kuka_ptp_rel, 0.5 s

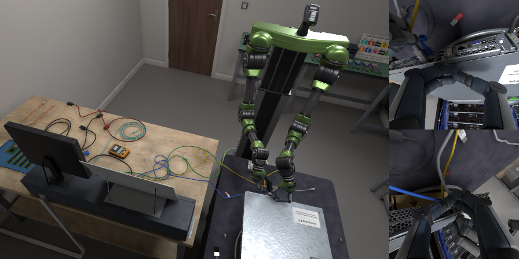R joints -18 15 81 -10 -58 -89, 650 28 918, 31 65 -69, -62 69 38, 0, tips 0 -7 145, 12 4 146, -12 6 147. L joints -18 27 71 -41 -72 -81, 723 81 940, 43 -17 -89, 39 92 1, 0, tips 0 6 128, 12 -2 126, -12 -3 130. Torso joints 704. Base. Camera 1466 -332 2107, -70 -11 -70, -24 97 8

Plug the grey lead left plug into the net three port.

R: PTP_REL {A1 6.76, A2 3.81, A3 -7.59, A4 22.15, A5 0.71, A6 -19.48}
L: PTP_REL {A1 0.02, A2 0.06, A3 -0.12, A4 0.01, A5 0.05, A6 0.01}
